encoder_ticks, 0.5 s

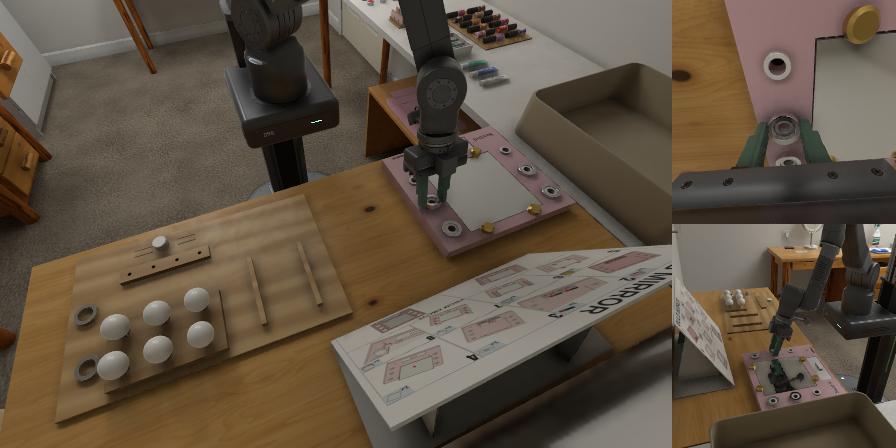R joints -33 48 103 -28 17 58, 523 193 47, 27 1 -96, -1 100 0, 36. Torso joints 464. Base. Camera 858 -136 553, -56 19 -81, 36 93 -3
1676,2597,3224,1725,2240,2711,36,464,0,0,2048

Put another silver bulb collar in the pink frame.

1705,2627,3067,2034,2483,2394,26,464,0,0,2048
